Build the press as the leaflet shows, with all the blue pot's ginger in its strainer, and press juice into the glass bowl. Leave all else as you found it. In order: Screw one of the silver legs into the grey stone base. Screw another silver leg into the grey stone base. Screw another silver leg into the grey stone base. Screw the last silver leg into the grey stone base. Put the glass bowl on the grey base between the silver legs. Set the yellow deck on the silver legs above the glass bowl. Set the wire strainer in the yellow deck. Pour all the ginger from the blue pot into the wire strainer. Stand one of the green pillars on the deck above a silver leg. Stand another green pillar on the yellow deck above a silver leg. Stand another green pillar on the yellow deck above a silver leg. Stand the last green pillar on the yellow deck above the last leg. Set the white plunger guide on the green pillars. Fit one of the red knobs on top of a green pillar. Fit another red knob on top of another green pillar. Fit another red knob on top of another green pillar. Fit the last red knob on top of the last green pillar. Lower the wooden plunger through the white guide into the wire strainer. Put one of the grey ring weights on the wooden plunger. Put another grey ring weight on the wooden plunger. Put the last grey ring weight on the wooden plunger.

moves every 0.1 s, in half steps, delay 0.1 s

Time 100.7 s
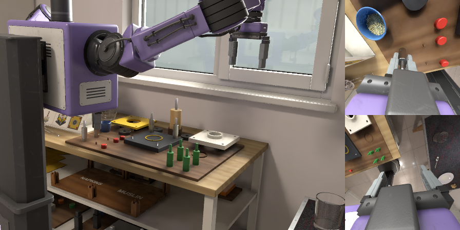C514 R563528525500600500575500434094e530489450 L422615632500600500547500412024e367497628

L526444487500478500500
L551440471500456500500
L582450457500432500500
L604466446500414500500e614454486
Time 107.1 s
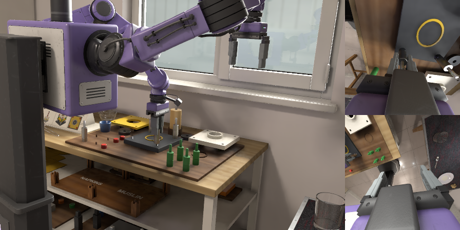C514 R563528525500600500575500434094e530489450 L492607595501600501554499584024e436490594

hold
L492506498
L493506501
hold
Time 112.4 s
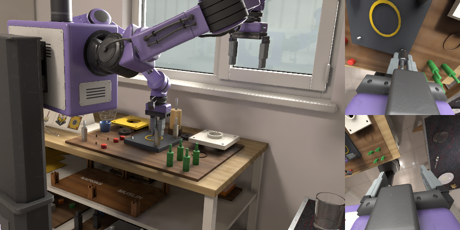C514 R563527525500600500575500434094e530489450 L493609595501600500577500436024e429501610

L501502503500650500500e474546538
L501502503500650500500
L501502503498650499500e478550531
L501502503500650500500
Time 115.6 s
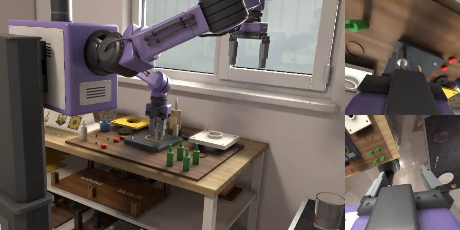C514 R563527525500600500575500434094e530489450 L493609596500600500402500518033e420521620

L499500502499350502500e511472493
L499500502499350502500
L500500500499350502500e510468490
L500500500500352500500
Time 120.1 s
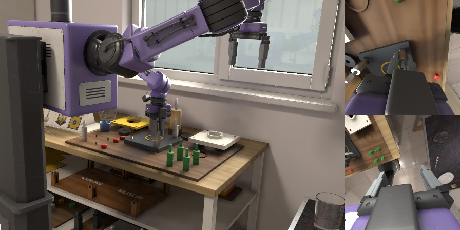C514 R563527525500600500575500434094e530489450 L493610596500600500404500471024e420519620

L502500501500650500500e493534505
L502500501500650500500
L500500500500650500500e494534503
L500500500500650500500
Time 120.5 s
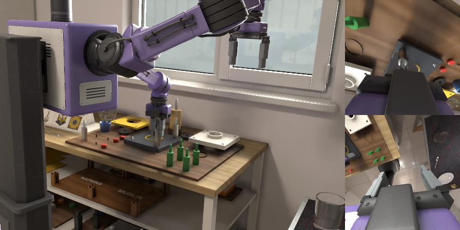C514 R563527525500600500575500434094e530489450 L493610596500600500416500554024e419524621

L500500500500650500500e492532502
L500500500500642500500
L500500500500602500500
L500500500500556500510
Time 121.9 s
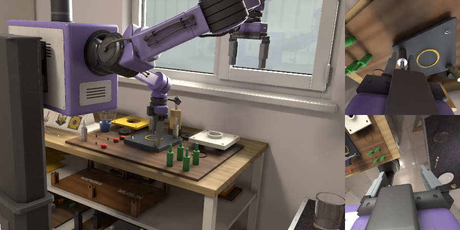C514 R563528525500600500575500434094e530489450 L493610596500600500449500586033e418527621

L500500500499352502500e509474496
L500500500500350500500
L500498500500350500500e513472494
L499498502500350500500
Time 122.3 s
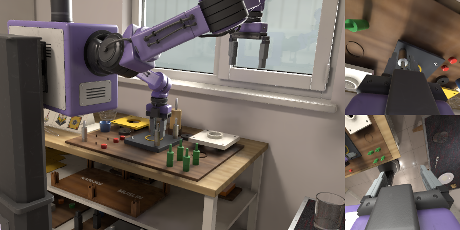C514 R563528525500600500575500434094e530489450 L493610596500600500402500518033e420522620

L498500499499350502500e511474493
L500500500500350500500
L498500499500350500500e512472491
L500498500500350500500
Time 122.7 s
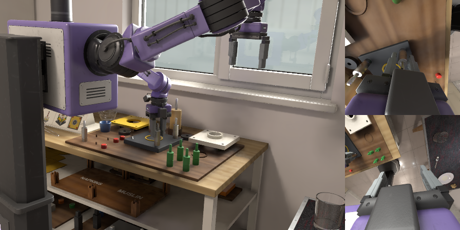C514 R563528525500600500575500434094e530489450 L493610596500600500422500437033e422517619

L499498502499350502500
L499500502499352502500e517462482
L499500502500352500500
L500500500500352500500e516464479
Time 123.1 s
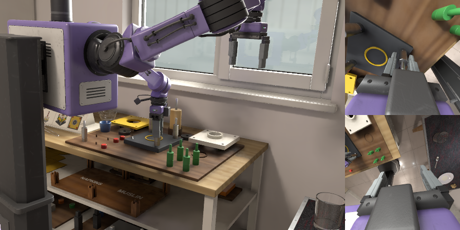C514 R563528525500600500575500434094e530489450 L493610596501600499497499400033e424510616

L500498500500350500500
L500498500500350500500e520464472
L500498500500350500500
L500500500500350500500
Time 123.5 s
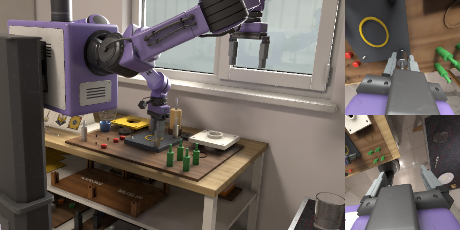C514 R563528525500600500575500434094e530489450 L493610596501600500574499432033e428504611

L500500500500350500500e524464461
L500500500500350500500
L500498500500352500500
L500498500500352500500e525468452
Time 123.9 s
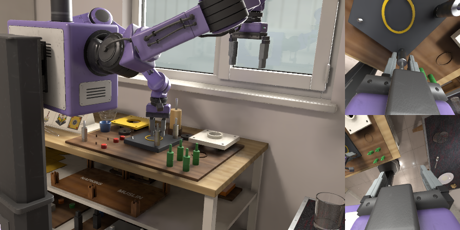C514 R563528525500600500575500434094e530489450 L493610595501600501599499512033e432497604

L500498500500352500500
L500500500500358500500
L499500502500398500500
L499500502500444500467
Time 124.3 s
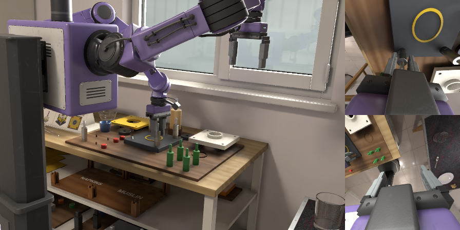C514 R563528525500600500575500434094e530489450 L493610596500600501562499579033e436493596

hold
hold
hold
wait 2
L501500503500548500500e489510524
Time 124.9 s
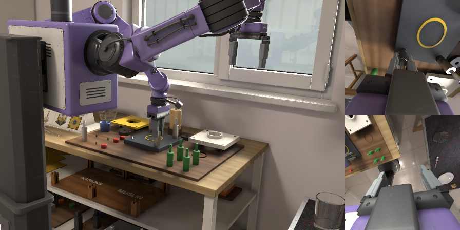C514 R563528525500600500575500434094e530489450 L493610595500600500554500584024e437493595

L499500502500596500500
L499500502500632500500e475526552
L499500502500646500500
L501500503500648500500
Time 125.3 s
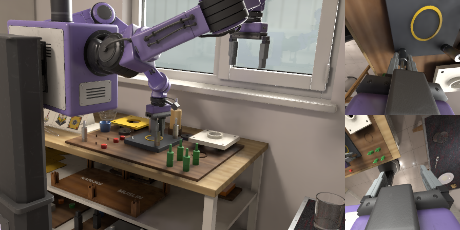C514 R563528525500600500575500434094e530490450 L493610595500600501589500546024e433496602

L501500503500650500500e473538551
L501500503500648500500
L501500503498648499500
L501500503498648499500e472540541
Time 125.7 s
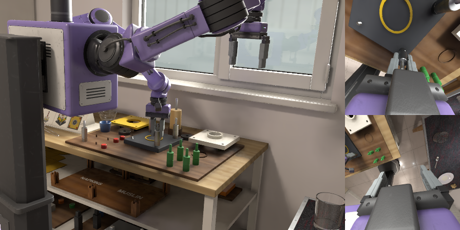C514 R563527525500600500575500434094e530489450 L493610595500600501593500463024e429502609

L501500503498650499500
L502500504498650499500e473544535
L502500504498650499500
L502500504498650499500e481546526
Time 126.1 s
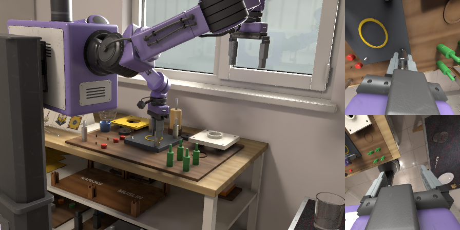C514 R563528525500600500575500434094e530489450 L493610595501600500533500406024e425508615

L502500504498648499500
L503500502498648499500e482542520
L503500502498648499500e483546518
L503500502498650499500
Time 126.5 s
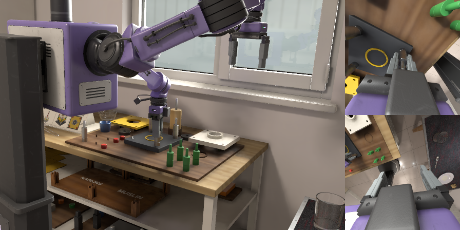C514 R563527525500600500575500434094e530489450 L493610596500600500450500413024e422515618

L502500501498650499500e485538514
L502500501500650500500
L502500501500650500500e489534507
L502500501500650500500
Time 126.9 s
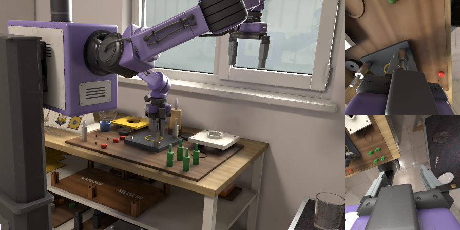C514 R563527525500600500575500434094e530489450 L493610596500600500402500482024e420521620

L502500501499648502500e491538504
L502500501499648502500
L500500500499650502500e492536502
L500500500500650500500
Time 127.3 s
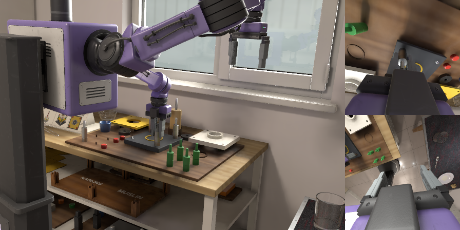C514 R563528525500600500575500434094e530489450 L493610596500600500422500562024e418526621

L500500500500642500500
L500500500500602500500e495516501
L500500500500556500510
L500500500500522500509
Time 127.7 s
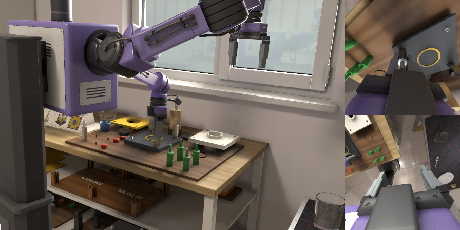C514 R563528525500600500575500434094e530489450 L493610595500600500482500598024e417529621

L500500500
hold
hold
hold
hold
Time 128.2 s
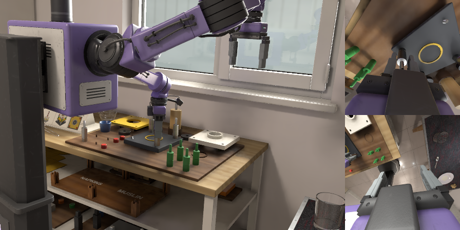C514 R563528525500600500575500434094e530489450 L493610596500600501488499599033e417530621

L500500500500452500500e503494499
L500500500500404500500
L500500500500368500500e508476498
L500500500499356502500
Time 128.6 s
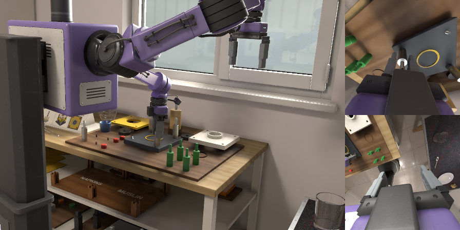C514 R563528525500600500575500434094e530489450 L493610596500600500449500586033e418527621

L500500500499352502500e509476496
L500500500500350500500
L500500500500350500500e506472497
L498500499500350500500
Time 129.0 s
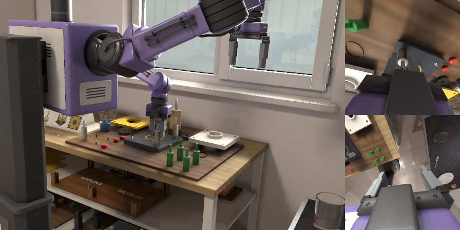C514 R563528525500600500575500434094e530489450 L493610596500600500404500528033e419524620

L499498502500350500500e507470495
L500498500499350502500
L500500500499350502500e513466489
L500500500499350502500e514466487
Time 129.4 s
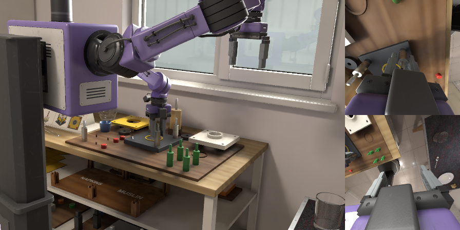C514 R563528525500600500575500434094e530489450 L493610596500600499416500446033e421519619

L499500502500352500500
L499500502502352501500e516466484
L499498502500350500500
L500498500500350500500e515464481
